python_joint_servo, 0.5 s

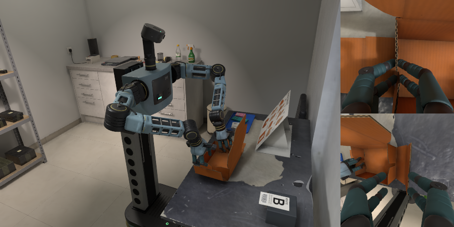R joints 101 68 -118 111 -73 51 -57, 454 -216 168, 10 43 -89, 2 -90 -43, 42, tips 19 -29 131, 19 29 131, -19 29 131, -19 -29 131. L joints 89 25 -126 100 -121 53 4, 475 96 39, 31 1 -95, 3 -100 0, 0, tips 18 5 129, 19 -8 129, -19 -5 128, -19 9 129. Torso joints 722. Base. Camera 829 -1134 856, -47 78 -41, 87 48 -7
right.servo_j([1.766, 1.194, -2.062, 1.933, -1.282, 0.895, -1.002])
right.gripper.move(0.042)
right.move_thumb(0.019, -0.029, 0.131)
right.move_index(0.019, 0.029, 0.131)
right.move_middle(-0.019, 0.029, 0.131)
right.move_ring(-0.019, -0.029, 0.131)
left.servo_j([1.555, 0.430, -2.203, 1.749, -2.119, 0.927, 0.065])
left.gripper.move(0.000)
left.move_thumb(0.018, 0.005, 0.129)
left.move_index(0.019, -0.008, 0.129)
left.move_middle(-0.019, -0.005, 0.128)
left.move_ring(-0.019, 0.009, 0.129)
torso.move(0.722)
base.move(0.000, 0.000, 0.000)

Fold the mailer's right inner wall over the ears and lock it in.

right.servo_j([1.486, 1.286, -1.970, 1.571, -0.748, 0.960, -1.743])
right.gripper.move(0.043)
left.servo_j([1.552, 0.431, -2.204, 1.747, -2.123, 0.924, 0.068])
left.move_thumb(0.018, -0.007, 0.123)
left.move_index(0.019, 0.004, 0.123)
left.move_middle(-0.019, 0.007, 0.121)
left.move_ring(-0.019, -0.007, 0.121)
